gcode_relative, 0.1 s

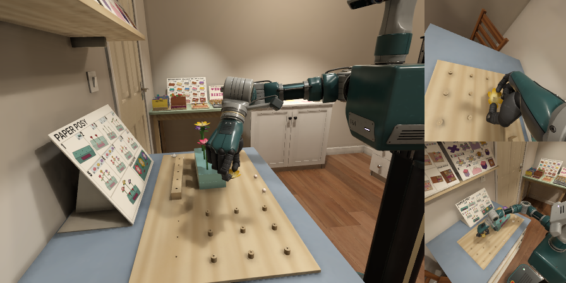R 486 185 139, 0 0 -100, 34 94 0, 16, tips 17 24 106, 17 67 107, 6 43 70, -10 41 63, -22 40 57. Base. Camera 490 691 404, 7 -94 -32, -100 -7 -3

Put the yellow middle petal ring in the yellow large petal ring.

G91 G1 X6.9 Y-21.6 Z9.5 A0.0 B0.0 C0.0 S15.0
